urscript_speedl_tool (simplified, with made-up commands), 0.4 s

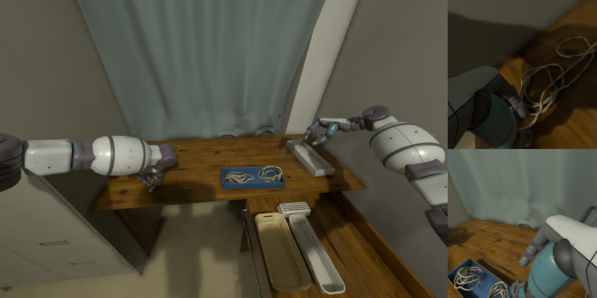R 436 396 638, -66 72 -22, -40 -9 91, 16, tips 21 33 153, 23 84 155, 9 54 93. L -384 630 566, -4 100 2, 100 4 -9, 21, tips 22 -38 153, 29 -80 154, 6 -79 155. Base. Head 0 35. Camera 751, 0 58 82, 100 0 0

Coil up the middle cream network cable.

right: speedl(in_tool([0.000, 0.000, 0.000, 0.00, 0.00, 0.00]), a=5)
right: rq_move(220)
right: set_thumb([0.000, 0.000, 0.000])
right: set_index([0.000, 0.000, 0.000])
right: set_middle([0.000, 0.000, 0.000])
left: speedl(in_tool([0.001, 0.001, -0.001, 0.00, 0.00, -0.01]), a=5)
left: rq_move(227)
left: set_thumb([0.000, -0.014, 0.000])
left: set_index([0.001, 0.012, 0.001])
left: set_middle([0.000, 0.013, 0.000])
set_base([0.000, 0.000, 0.000])
set_head([0.00, 0.00])
